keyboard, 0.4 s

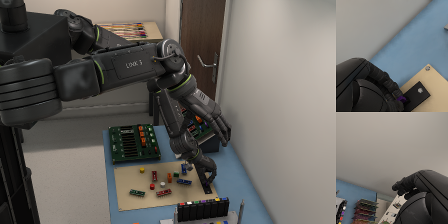R 96 518 726, 0 100 0, 97 0 -24, 81, tips 13 -10 103, 18 89 104, 3 90 105, -11 90 102, -24 88 86. L 172 992 1094, 0 100 0, -98 0 -19, 1, tips 13 -33 104, 20 -47 105, 5 -47 105, -8 -34 54, -17 -33 48. Base. Camera 1020, 2 54 84, 100 -3 0

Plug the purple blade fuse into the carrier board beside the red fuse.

L> d2 x1 index 0 2 -1 middle 0 1 0 ring 0 0 -3 little 0 0 -2
